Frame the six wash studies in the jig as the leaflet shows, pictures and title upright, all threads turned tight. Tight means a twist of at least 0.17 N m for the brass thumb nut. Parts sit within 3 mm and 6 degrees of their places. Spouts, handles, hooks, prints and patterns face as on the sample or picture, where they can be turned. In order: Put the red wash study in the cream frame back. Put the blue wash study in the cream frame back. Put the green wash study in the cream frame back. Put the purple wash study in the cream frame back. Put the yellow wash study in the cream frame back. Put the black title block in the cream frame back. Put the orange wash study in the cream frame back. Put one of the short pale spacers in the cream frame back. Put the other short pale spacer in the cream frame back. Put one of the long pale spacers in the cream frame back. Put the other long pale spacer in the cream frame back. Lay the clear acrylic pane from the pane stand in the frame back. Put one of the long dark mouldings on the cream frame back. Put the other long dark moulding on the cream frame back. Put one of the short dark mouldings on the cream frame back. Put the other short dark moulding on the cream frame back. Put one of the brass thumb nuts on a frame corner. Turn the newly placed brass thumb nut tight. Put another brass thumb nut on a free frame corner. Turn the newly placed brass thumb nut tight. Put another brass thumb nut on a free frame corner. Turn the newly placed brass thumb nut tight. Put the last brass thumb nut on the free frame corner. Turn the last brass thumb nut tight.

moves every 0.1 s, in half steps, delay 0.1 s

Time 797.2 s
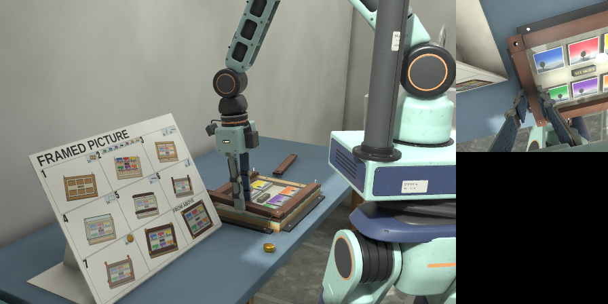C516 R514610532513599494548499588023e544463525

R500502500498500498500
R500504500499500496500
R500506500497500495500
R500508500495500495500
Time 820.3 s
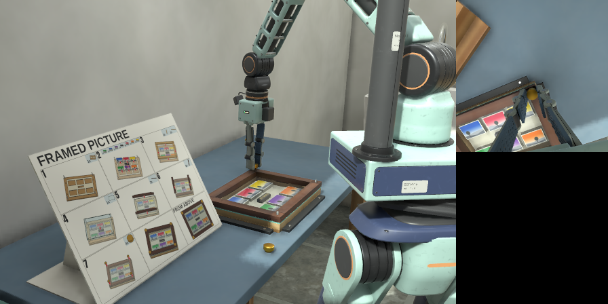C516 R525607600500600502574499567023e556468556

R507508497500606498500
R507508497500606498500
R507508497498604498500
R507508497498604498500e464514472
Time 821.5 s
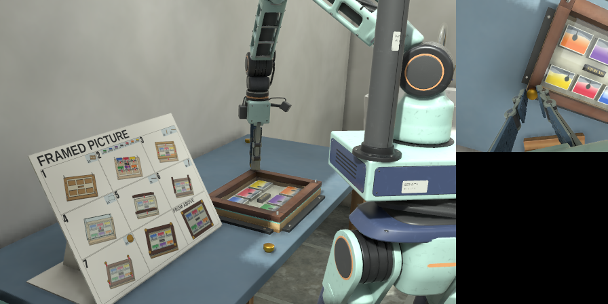C516 R525607600500600501492501400023e537476539

R508510501500606498500
R508512501500598498500
R508510501500562498500
R508510501500522498500
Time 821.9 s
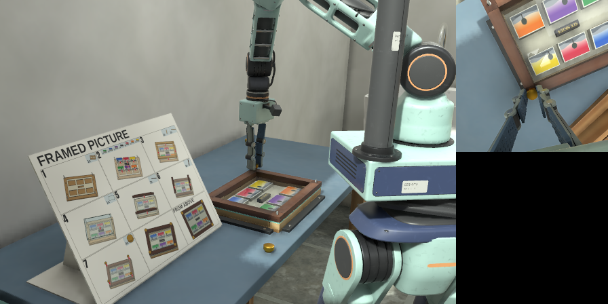C516 R524607600500600501428500431023e532479534

hold
hold
R500500502500500500500
hold
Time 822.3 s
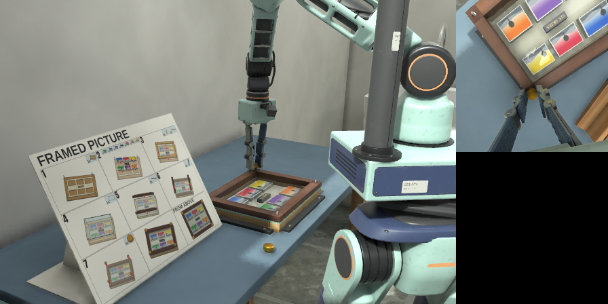C516 R524607600500600501424500435023e532479534

hold
hold
R500500500500500500500
hold
hold
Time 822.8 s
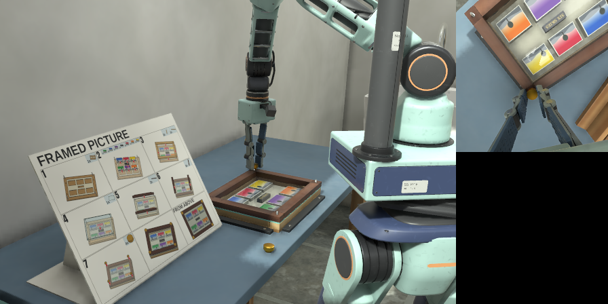C516 R524607600500600501424500435023e532479534

hold
hold
R500500500500500500510
R500500500500500500509
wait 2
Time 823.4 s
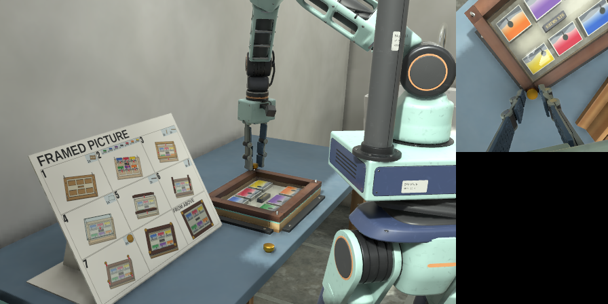C516 R524607600500600501424501435032e532479534

R502504498500470498500
R506508499498422498500
R506508501498392498500
R502504502500382500500
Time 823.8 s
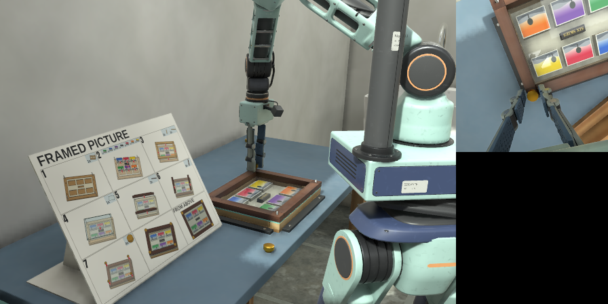C516 R525608600501600501463501407032e535477538

R500500500500380502500
R500500498498382500500
R500500500498384500500
R498498500498382502500
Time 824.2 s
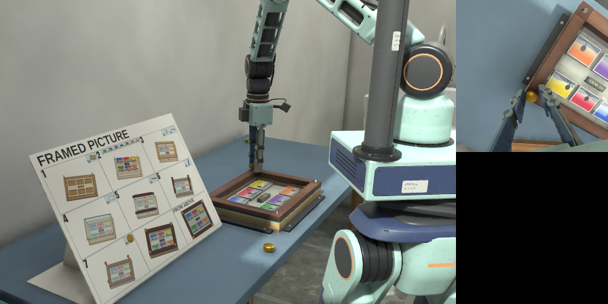C516 R525608600501600501551500414032e543473545

R498498500500382502500e530486527
R498498500500380500500
R500500500498382500500
R500500502498382500500
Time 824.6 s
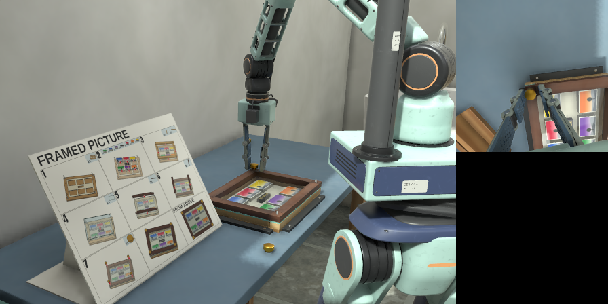C516 R525608600501600501599499485032e549470551

R500498500500382502500
R498498498500380502500
R500500500500382500500
R498500502500382500500
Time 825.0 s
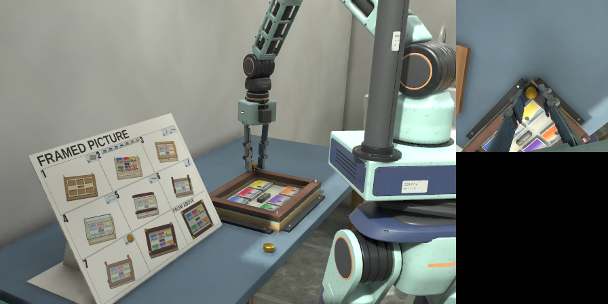C516 R525608600501600501573498568032e557468557

R498498500498382500500
R500498500498384500500
R500500500500384500500
R500500498500382502500
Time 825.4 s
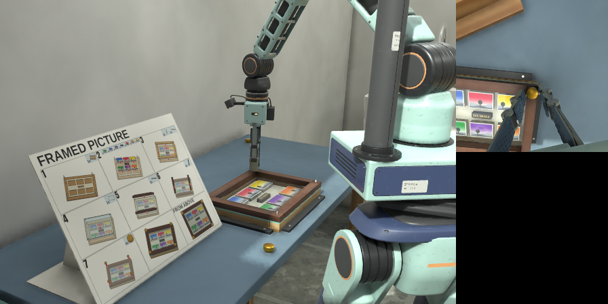C516 R525608600501600501493499600032e564469564

R500500498500380502500e531506525
R500500500500384500500
R498500500500382500500
R498500500500382500500
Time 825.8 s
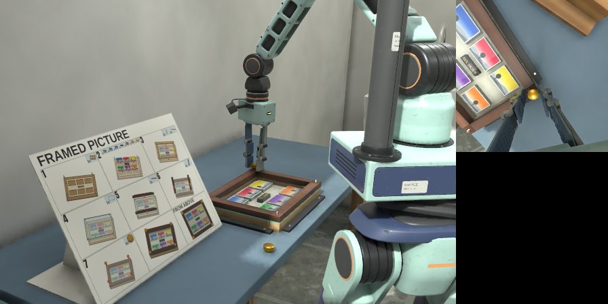C516 R525608600501600501417500556032e571470569

R500498500500382500500
R500498500500382500500
R500500500500382500500
R500500500500380502500
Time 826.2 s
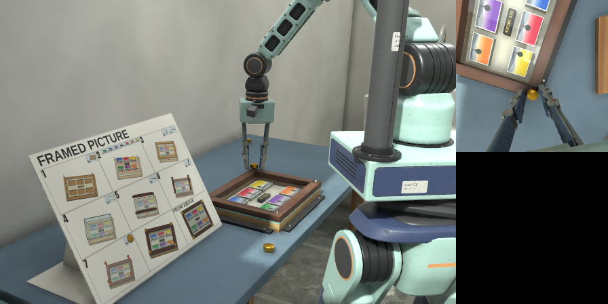C516 R525608600501600501404502471032e579473576

R500500500500408502480
R500500502500456500500
R498500500
hold
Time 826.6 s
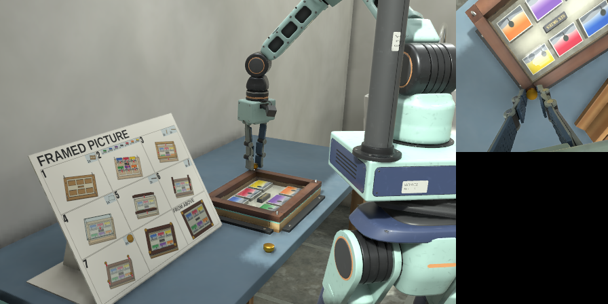C516 R525608600501600501425502434023e583476579

hold
R500500500500500500500
hold
hold
R500500498500546500500
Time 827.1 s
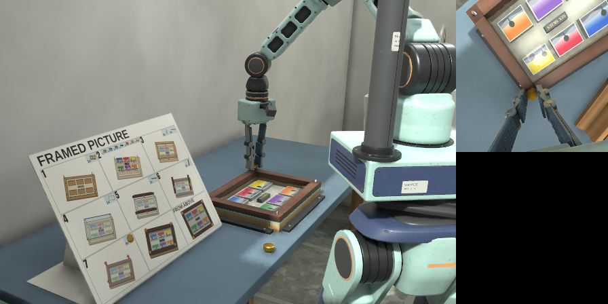C516 R525608600501600501425502434023e583476579

R500500498500594500500
R500502498500610500500
R500502498500610500500
R502502498498612500500
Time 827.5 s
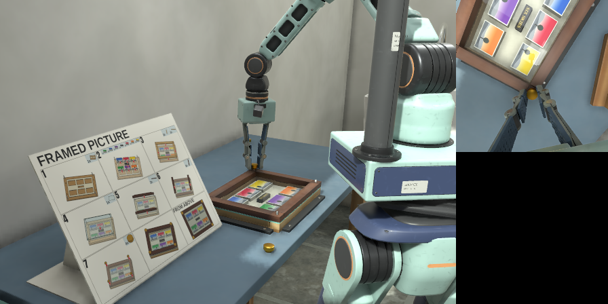C516 R525608600501600501400501493023e577472574

R502502498498610500500
R502504498500610500500
R504504499500610498500e460490470
R504504499498612498500
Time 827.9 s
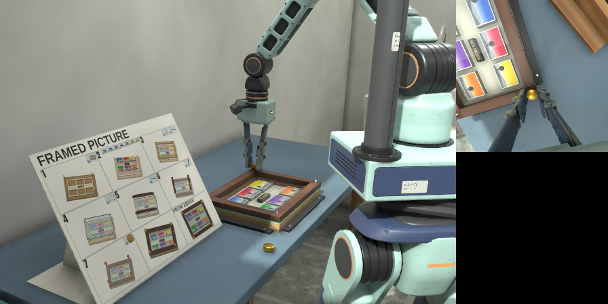C516 R525608600500600501429499570023e570469568

R504504499498610498500
R504504499498612498500
R505506497498610498500
R507506497498612498500
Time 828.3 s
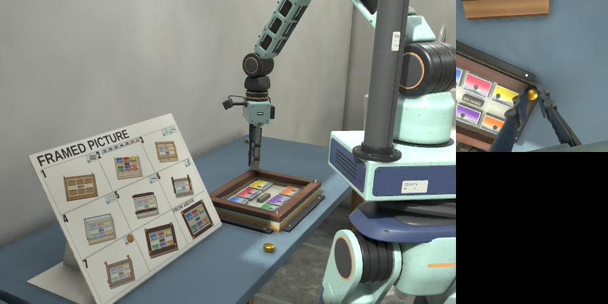C516 R525608600500600501503499600023e563468562

R507506497498612498500
R507506497498610498500
R507506497498604498500
R505506497498578498500
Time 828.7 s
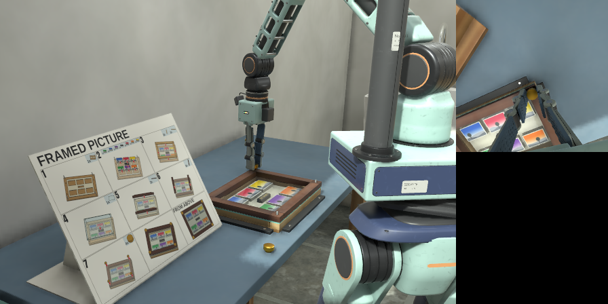C516 R525608600500600502576499565023e556468556

R505506497498554500500
R505508497498540500500
R505508497498536498500
R505508497498536498500
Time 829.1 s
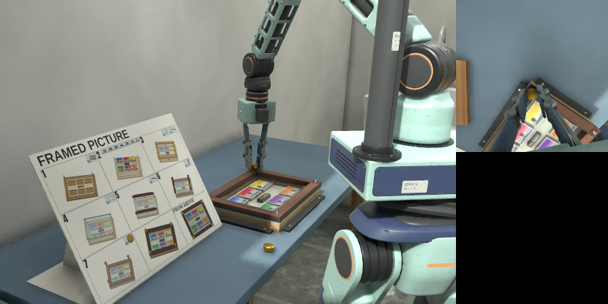C516 R525607600500600502596499529023e553469554

R505508495498542498500
R505508495498566498500
R507508495498594498500
R507508497498608498500e462514470
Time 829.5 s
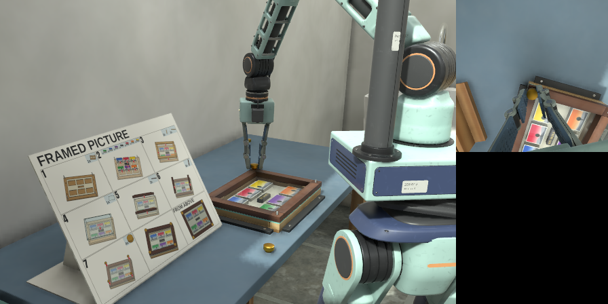C516 R525607600500600501599500485023e549470550

R507510497500610498500
R505510497500610498500
R505510497500612498500
R507510497500610498500
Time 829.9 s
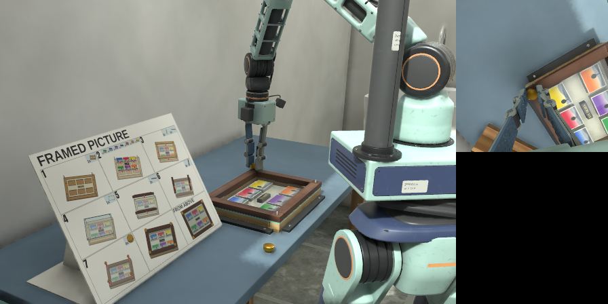C516 R525607600500600501556501417023e542472544

R506510499500612498500
R506510499500612498500
R506510499500612498500
R506512499500610498500
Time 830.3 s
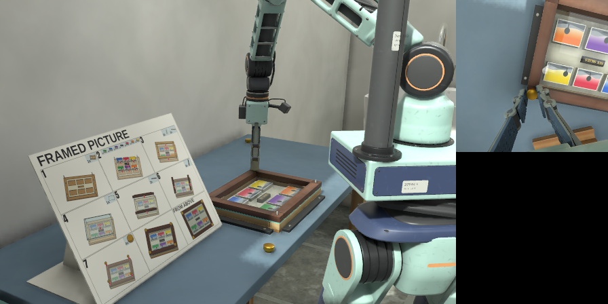C516 R525607600500600501476501403023e536476538

R506512501500604498500
R508512501500564498500
R508512501500524498500
hold
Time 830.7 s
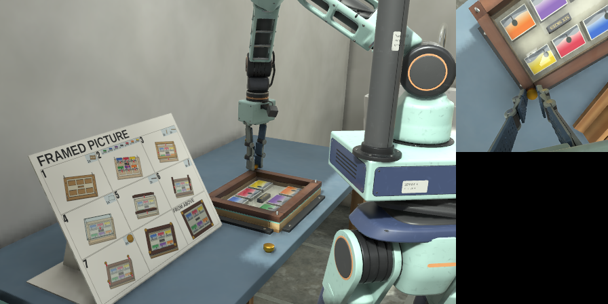C516 R524607600500600501425501434023e533479535

hold
R500500502500500500500
hold
hold
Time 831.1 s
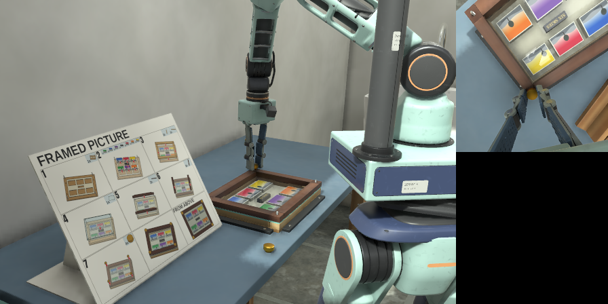C516 R524607600500600501424501435023e533479534

hold
R502502500500498500510
R502502500500500500509
R502502500500500500500
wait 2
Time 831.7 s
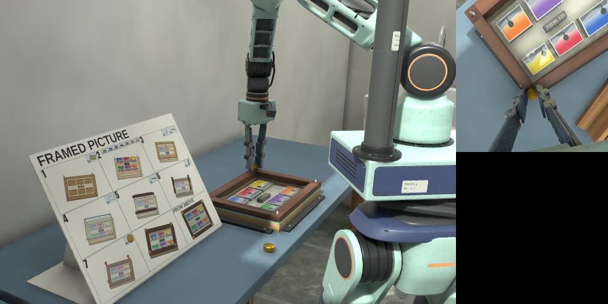C516 R524607600500600501424501434023e533479534

hold
R498500500
hold
R500500500500496500500
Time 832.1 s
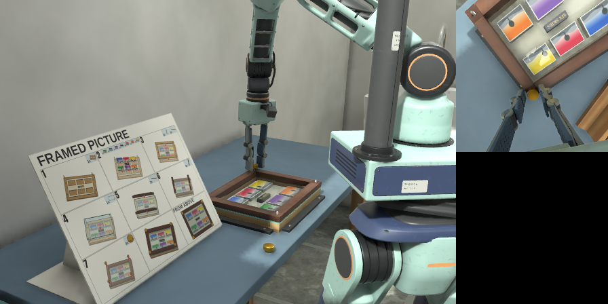C516 R524607600500600501425501434032e533479535

R504504501498458498500
R506508499498412498500
R504506501500388500500
R502502498500380500500
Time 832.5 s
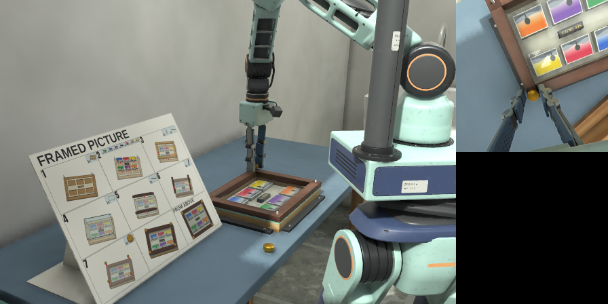C516 R525608600501600501459501409032e536476539

R500502498498380500500
R500502498498380500500
R502502500500380502500
R500502500500384502500
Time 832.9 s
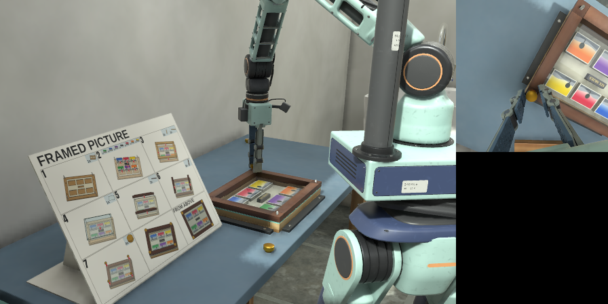C516 R525608600501600501547500412032e544472546

R498500500498382500500
R498500500498382500500e526492526
R498500500500380502500
R498500498500380502500
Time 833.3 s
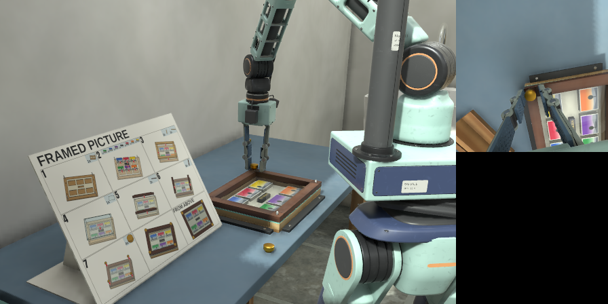C516 R525608600501600501598499481032e550470552

R500500500500382500500
R500500500500382500500
R498498500500380500500
R498498500500380500500
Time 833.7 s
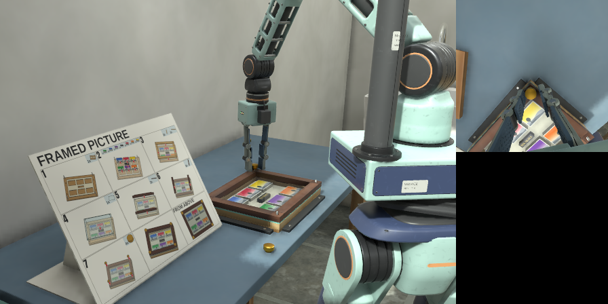C516 R525609600501600501576498565032e558468558

R498498500498384500500
R500500500498382500500
R500500502500382502500
R500500500500380502500
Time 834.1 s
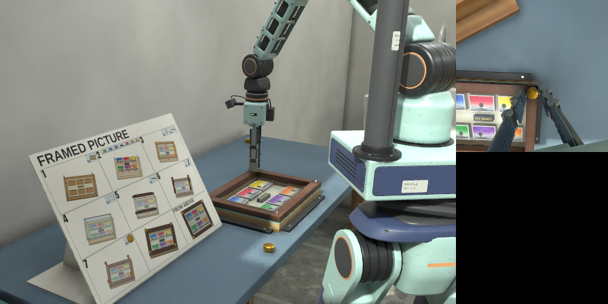C516 R525608600501600501497499600032e565469565

R500500500500380500500
R500500500500384500500e529508524
R498498500500380500500
R498498500500382500500
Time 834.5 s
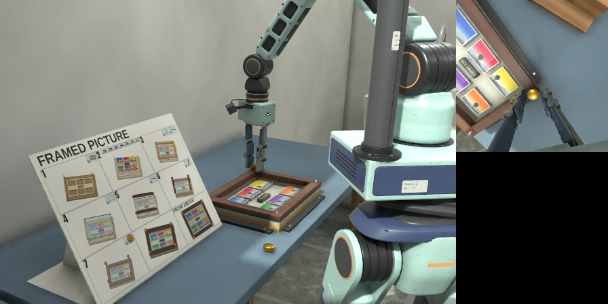C516 R525609600501600501420500560032e572471571

R500500500500382500500
R500500500500382502500
R500500500500382502500
R500500500500384500480
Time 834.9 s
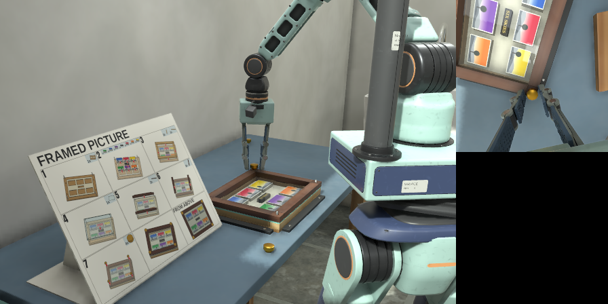C516 R525608600501600501403501474032e581474577

R500500500500422500500
R500500500
R500500500500496500500
R500500500500500500500
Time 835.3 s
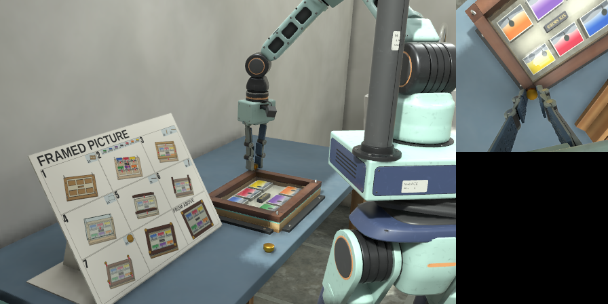C516 R525609600501600501425502434023e583476579

hold
hold
hold
R500500498500546500500
R500500498500594500500
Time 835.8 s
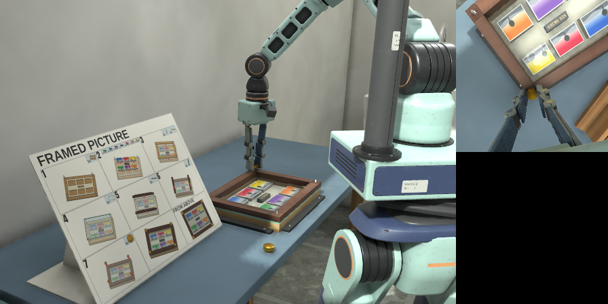C516 R525609600501600501422501437023e582475578

R500500498500610500500
R500502498498610500500
R502502498498610500500
R502502498500610500500e462484470
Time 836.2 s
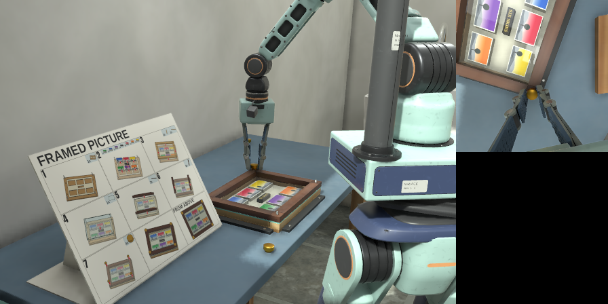C516 R525608600501600501401501514023e576472573

R502502498500610498500
R502504498500610498500
R502504498500610498500
R504504499500612498500
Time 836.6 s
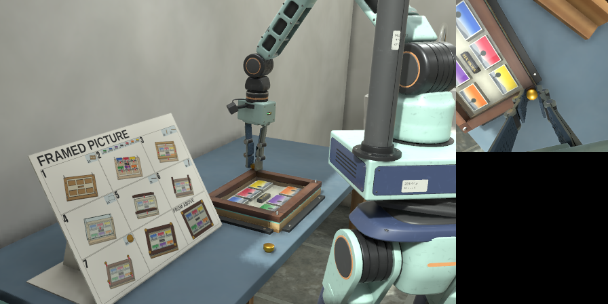C516 R525608600500600501444499583023e568469567

R504504499498612498500
R504504499498610498500
R504506499498612498500
R505506497498612498500
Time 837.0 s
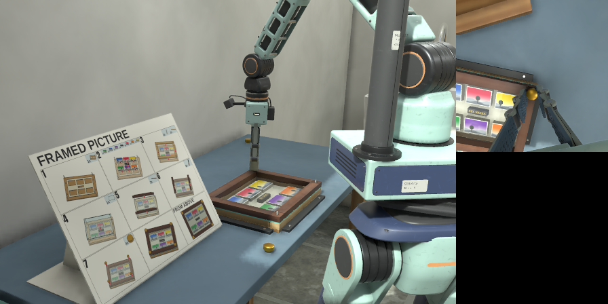C516 R525608600500600501525499597023e561468561

R507506497498610498500
R507506497498610498500
R507506497498608498500
R507508497498608500500
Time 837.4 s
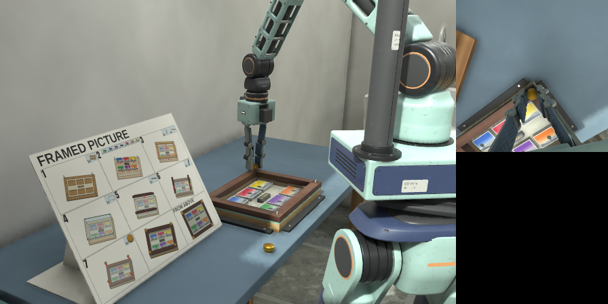C516 R525608600501600501588499547023e555469555

R507508497498610500500
R507508497498610498500
R507508497500612498500
R507508497500612498500e461516466
